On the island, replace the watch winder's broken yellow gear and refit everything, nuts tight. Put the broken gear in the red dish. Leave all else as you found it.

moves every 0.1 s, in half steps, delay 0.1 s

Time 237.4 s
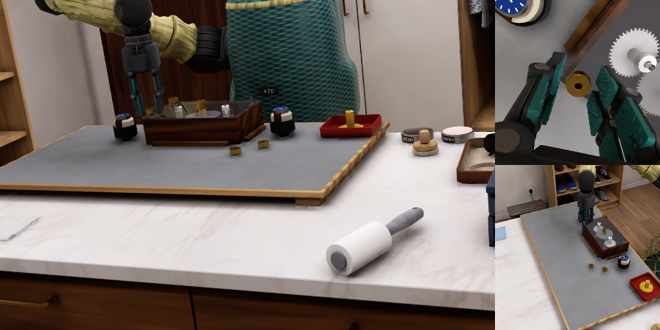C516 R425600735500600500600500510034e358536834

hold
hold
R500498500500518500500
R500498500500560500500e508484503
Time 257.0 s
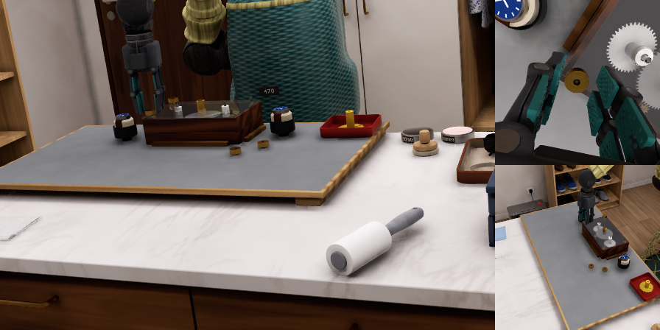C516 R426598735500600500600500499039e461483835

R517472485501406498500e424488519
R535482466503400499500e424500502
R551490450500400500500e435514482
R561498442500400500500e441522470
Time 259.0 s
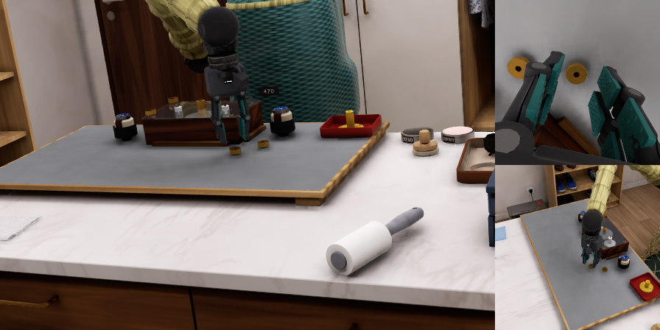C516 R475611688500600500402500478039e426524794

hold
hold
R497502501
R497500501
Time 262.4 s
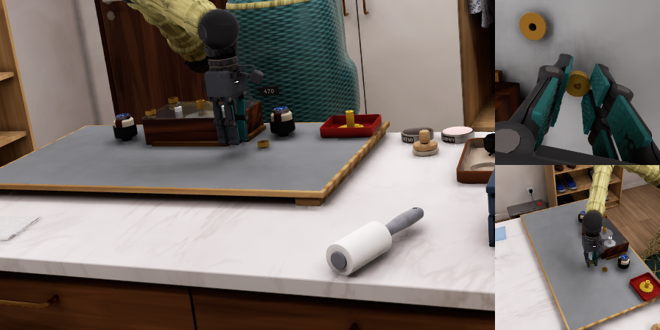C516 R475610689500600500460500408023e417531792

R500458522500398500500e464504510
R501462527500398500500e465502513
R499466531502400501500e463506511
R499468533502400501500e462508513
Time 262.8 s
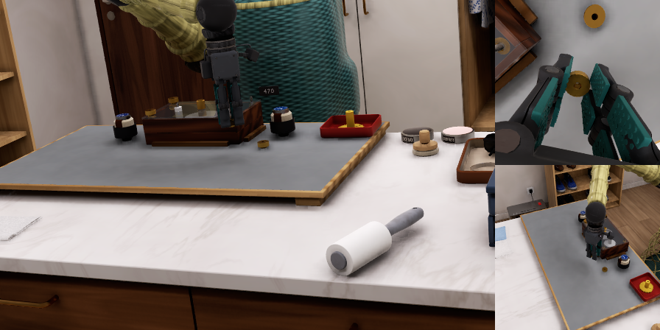C516 R475601695500600500536500407023e409532795

R500470536502400501500e462508513
R501472542503400499500e461510512
R499474540503400499500e459512514
R498478539500398500500e462512513
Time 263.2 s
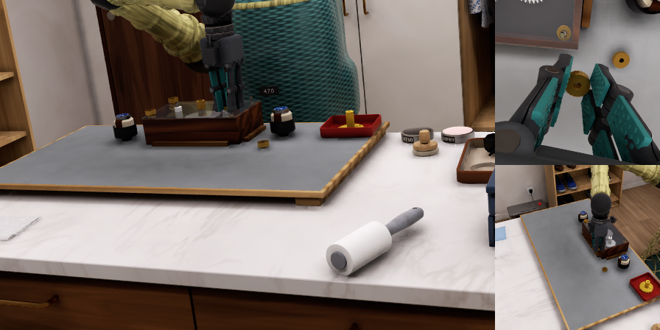C516 R474595703500600500591500458023e400533798

R500480539500398500500e466514511
R501484534503400499500e469518506
R501490527503402499500e474522502
R501494520502416501500e480520501
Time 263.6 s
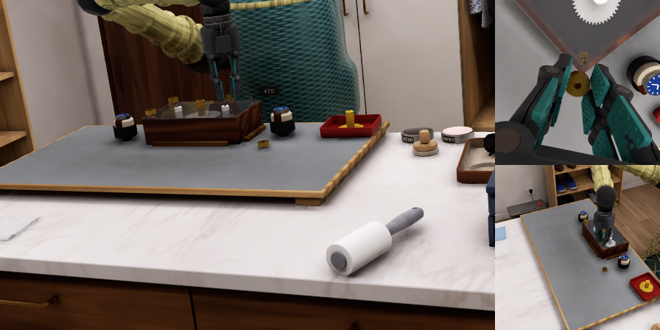C516 R474591710500600500594500533023e393537799

R500494514500436500500e487516498
R500496507500464500500e491510499
hold
hold
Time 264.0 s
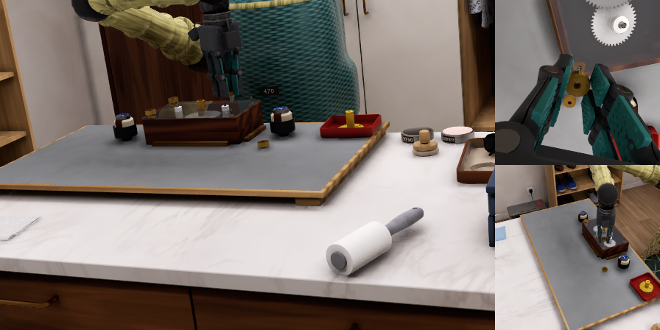C516 R474591712500600500580500560023e391540799

hold
R503518502
R503536502
R502540501
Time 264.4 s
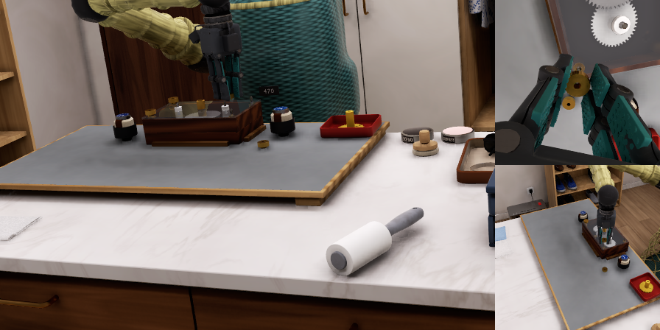C516 R474595713500600500580500560023e391541799

R502532501
R501522503
R500516500500506500500
R498506499500544500500e502496501
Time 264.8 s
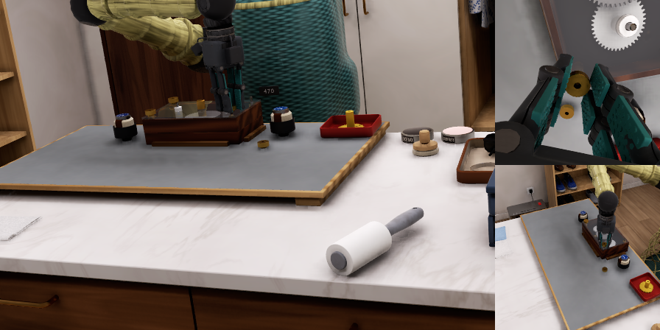C516 R474600713500600500581500558023e390542798

R498504499500586500500
R498504499500604500500e512468511
R498504499500608500500
R498504499500608500500e515466513
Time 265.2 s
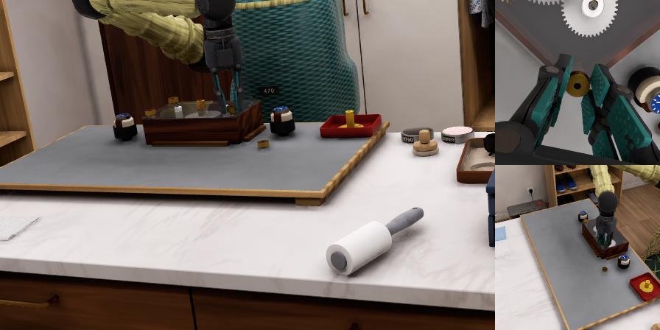C516 R475600713500600500600500490022e392536800

R498504499500608500500
R498504499500608500500e520464513
R498502499500608500500
R497502501500608500500e524460514
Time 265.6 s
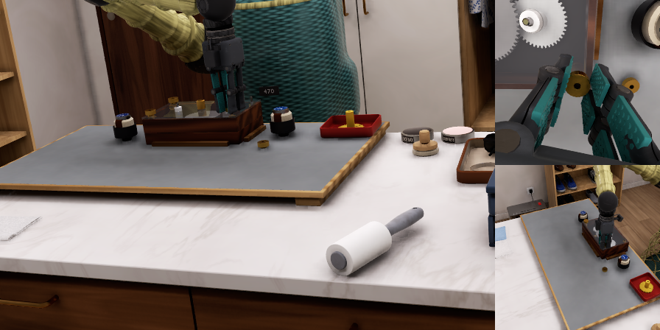C516 R475600713501600500561500421022e397528803

R497502501500608500500
R497502501500608500500e532458514
R497502501499610502500
R497502501499612502500e539456517
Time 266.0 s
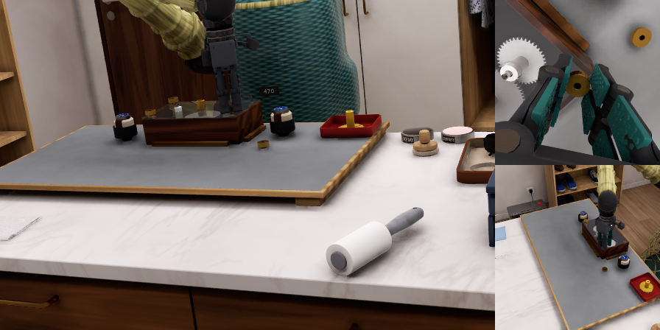C516 R475600713501600500484500401022e404518807

R497502501502614501500
R497502501500614500500
R497502501499614502500e553454519
R497502501502614501500
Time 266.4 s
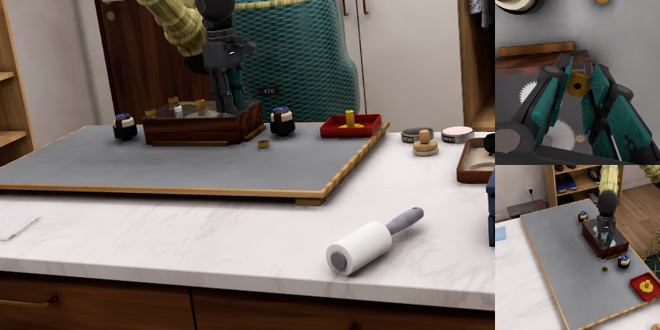C516 R475600713501600500414500448022e413509811

R497500501502612501500
R497500501501612503500e567460519
R497500501499614502500
R497500501500612500500
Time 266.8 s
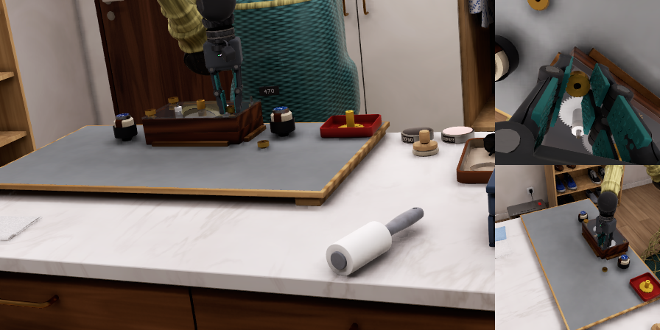C516 R475601713501600500405501531022e427500815

R497500501500612500500e576468515
R499500502500612500500
R499500502500612500500e584476515
R499498502499612502500
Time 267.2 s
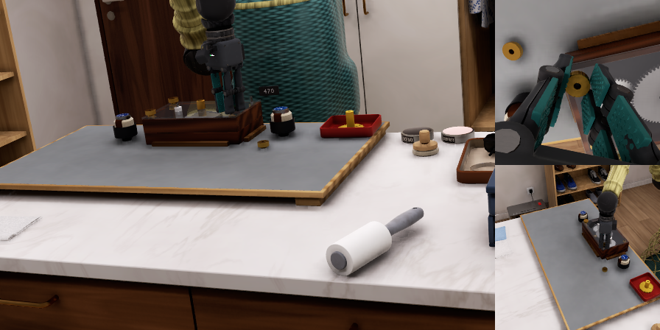C516 R475601713501600500461500592022e444494818

R499498502499612502500e589486514
R499498502500606500500
R499498502500596500500
R499498502499588502500e560500507
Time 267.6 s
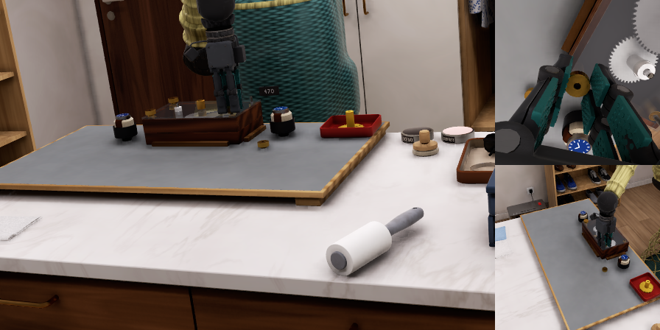C516 R475601713501600500539499592022e462492821

R500498500501586503500e537500503
R498498499500586500500e516500501
R498498499500572500500e503500502
R498498499500538500500
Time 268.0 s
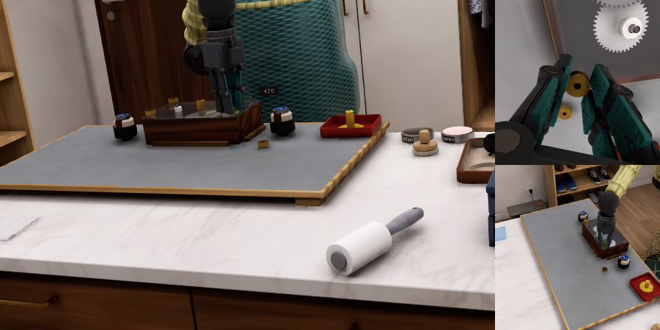C516 R475601713500600500585500552022e466493821

R498498499500512500500e497498501
hold
hold
R498498499500498500514
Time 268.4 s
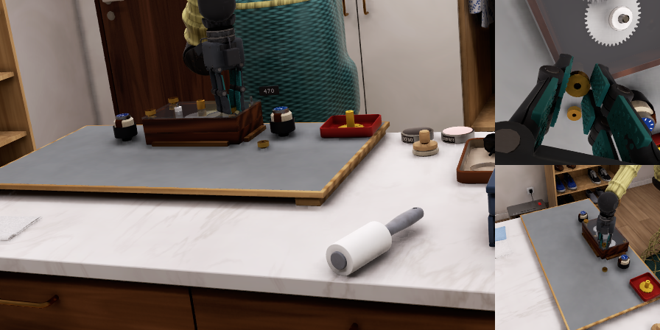C516 R475601713500600500588500547022e466493821

hold
hold
hold
R502500501500482500500
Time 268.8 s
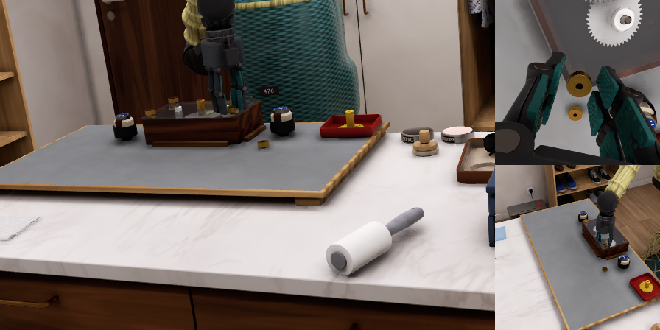C516 R474601713500600500588500548037e466493821

R502500501499438502500
R499500502500402500500e421502492
R499500502502390501500
R498500499502388501500e410514487
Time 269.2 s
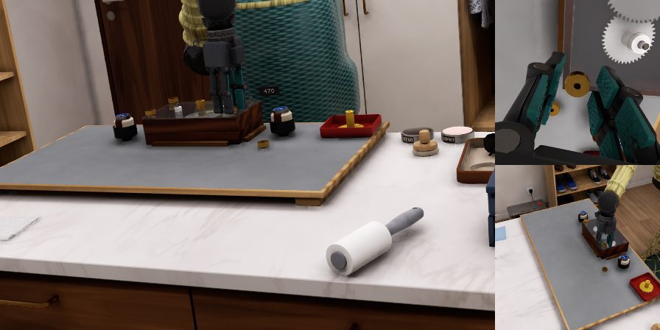C516 R474601713500600500542500591037e452493820

R503500499500388500500
R500500500500388500500e412522484
R499500502502390501500
R500500500502390501500
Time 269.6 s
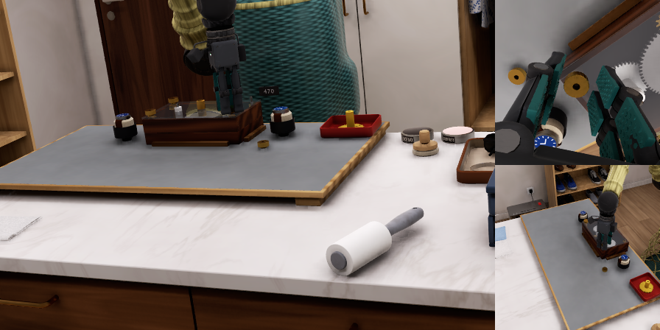C516 R474600713500600500459500591037e434497817

R503502499500388500500e424536480
R500502500501390498500
R498500499503390499500e431542480
R502500501502388501500
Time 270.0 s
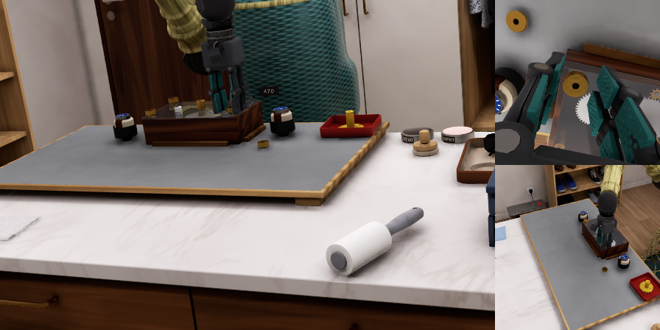C516 R474600713500600500404500529037e418506812

R502500501500388500500e445544482
R502500501500390500500
R498502499500390500500e450546481
R503502499502388501500
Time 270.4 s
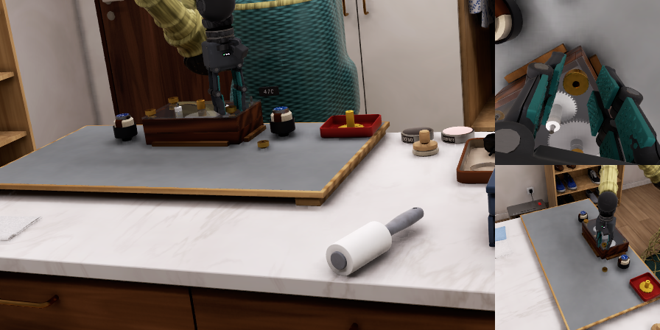C516 R474600713500600500416500446037e407515808

R502502501502388501500e460546480
R500500500500390500500
R500500500500392500500e467544485
R502500501500394500500
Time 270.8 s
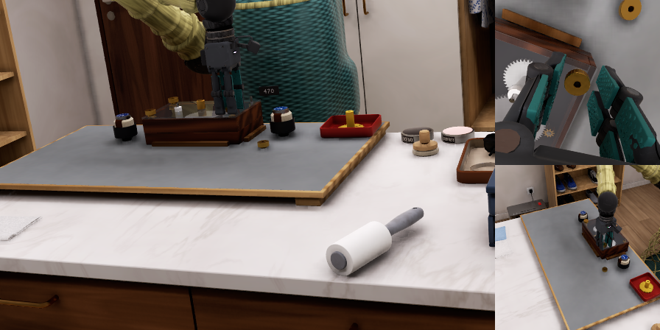C516 R474600713500600500484500401037e399525804

R502500501500394500500e474542485
R500500500500394500500
R500500500502394501500e480538487
R502500501502394501500
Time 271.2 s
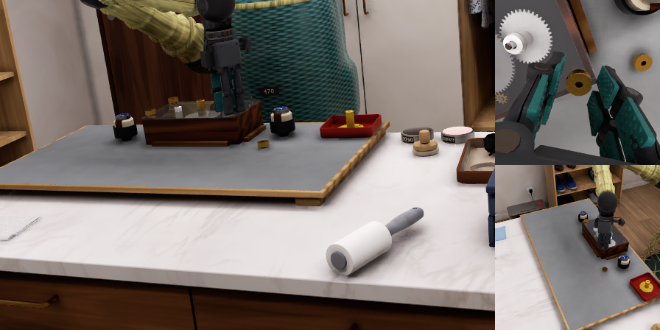C516 R474600713500600500561500421037e394534801

R503502499500394500500e483538486
R500500500500394500500
R500500500500394500500e486536488
R502500501500394500500
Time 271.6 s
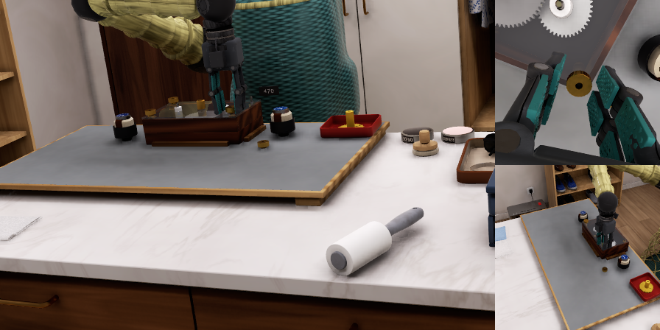C516 R474600713500600500600500490037e390541799

R500500500500396500500e489534488
R502500501502398501476
R500500500502426501500e496522492
R502500501500466500500
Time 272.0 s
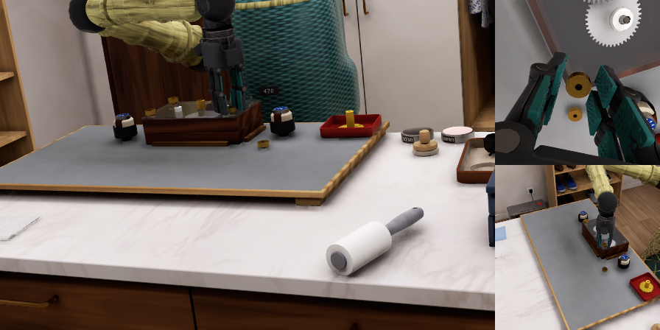C516 R474600713500600500582500557023e389548796

hold
hold
R500500500500528500500
R500500500500570500500e506480506
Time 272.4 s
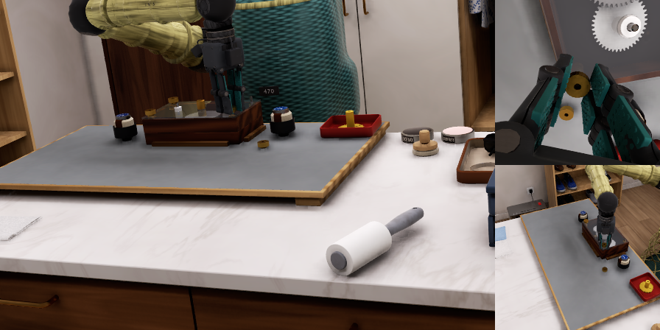C516 R474600713500600500584500554023e388547797

R500500500500596500500
R500500500500602500500e510470509
R500498500500602500500
R498498499500604500500e512468511
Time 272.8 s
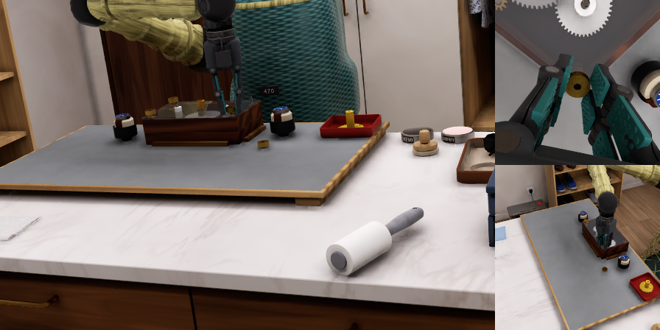C516 R475600713500600500598500482023e391541799

R498498499500606500500
R498498499500606500500e515464513
R498498499499608502500
R498498499499608502500e520462513
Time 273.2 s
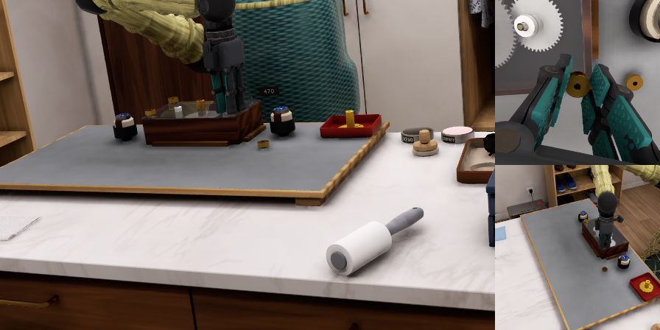C516 R475600713501600500555500416023e394533801

R498498499499608502500
R497498501499606502500e523460516
R497498501499606502500
R497498501500608500500e530456516
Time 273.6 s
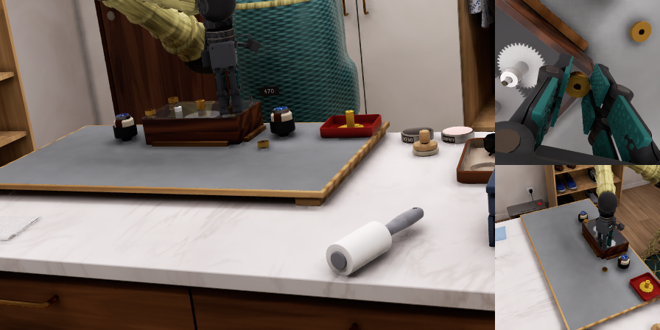C516 R475601713501600500476500403023e399525805

R497498501499612502500
R497498501499612502500e538454519
R497498501500612500500
R497498501500612500500e545454519
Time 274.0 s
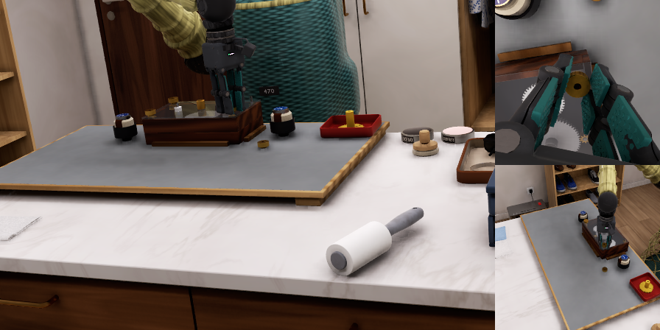C516 R475601713501600500411501454023e407515808

R497498501501612503500
R499496502502612501500e555456518
R499496502500612500500
R499496502499612502500e564458519
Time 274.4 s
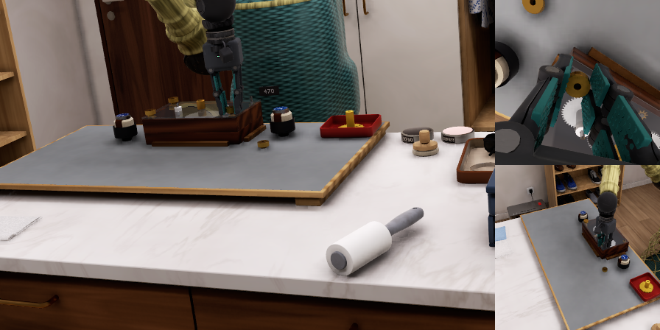C516 R475601713501600500407501537023e419505812

R499496502499612502500
R499496502500610500500
R499496502500612500500e575466517
R499496502500612500500
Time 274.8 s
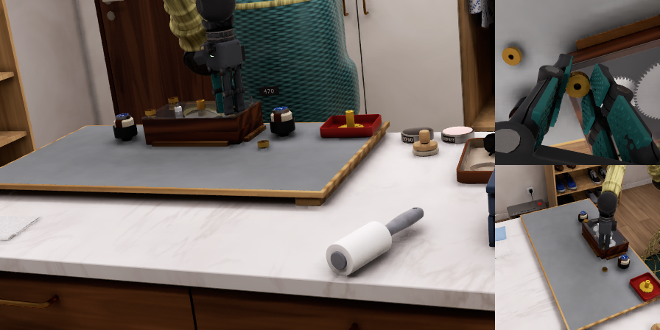C516 R475601713501600500467500594023e434498816

R499494502500612500500e583474517
R500494500499610502500
R500494500499612502500e589484514
R500494500499612502500
